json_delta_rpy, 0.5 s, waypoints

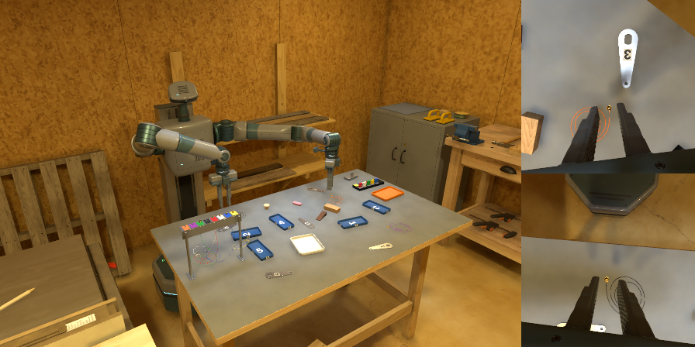R 504 13 57, 0 0 -100, 6 100 0, 30. L 631 568 56, 0 0 -100, -67 74 0, 30. Base. Camera 1998 -636 909, -80 46 -39, 51 86 -3

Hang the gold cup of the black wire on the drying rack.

{"right": {"position": {"x": 0.2, "y": -1.6, "z": -32.5}, "rotation": {"roll": -0.1, "pitch": 0.2, "yaw": 3.8}, "grip": 0.17}, "left": {"position": {"x": 2.7, "y": 4.0, "z": -32.1}, "rotation": {"roll": -0.1, "pitch": 0.0, "yaw": -1.7}, "grip": 0.17}, "base": {"forward": 0.0, "left": -0.1, "turn_left": 0.0}}
